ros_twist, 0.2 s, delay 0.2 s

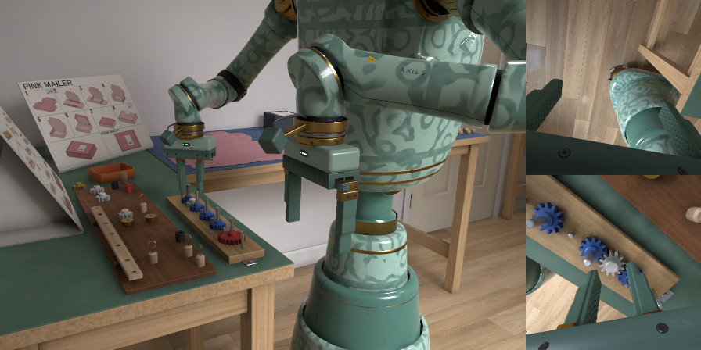R 340 -236 64, 0 0 -100, 78 -62 0, 31. L 344 286 154, 0 0 -100, 0 -100 0, 110. Base. Camera 694 790 403, -45 -85 -28, -88 47 1

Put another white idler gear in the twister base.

right_twist: {linear: {x: 0.206, y: -0.025, z: 0.032}, angular: {x: 0.04, y: 0.01, z: 0.30}}
right_gripper: {position: 0.031}
left_twist: {linear: {x: 0.000, y: 0.000, z: 0.000}, angular: {x: 0.00, y: 0.00, z: 0.00}}
left_gripper: {position: 0.110}
cmd_vel: {linear: {x: 0.000, y: 0.000}, angular: {z: 0.00}}
